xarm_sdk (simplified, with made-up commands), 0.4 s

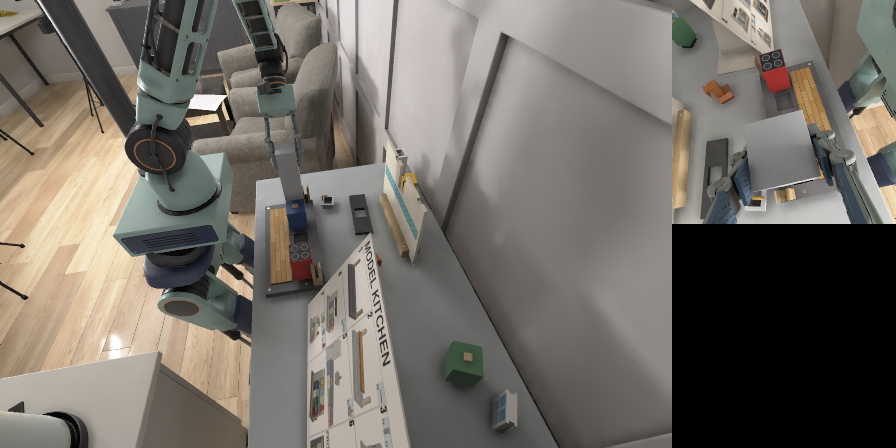R 267 100 220, 0 -64 -77, -100 0 -1, 54. Base. Camera 313 -603 698, 7 68 -73, 99 -16 -5
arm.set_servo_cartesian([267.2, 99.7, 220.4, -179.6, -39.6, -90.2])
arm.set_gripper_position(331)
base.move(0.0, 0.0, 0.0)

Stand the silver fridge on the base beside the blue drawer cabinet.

arm.set_servo_cartesian([267.4, 96.6, 168.6, -180.0, -38.4, -90.0])
arm.set_gripper_position(268)
base.move(-0.1, -0.1, 0.0)
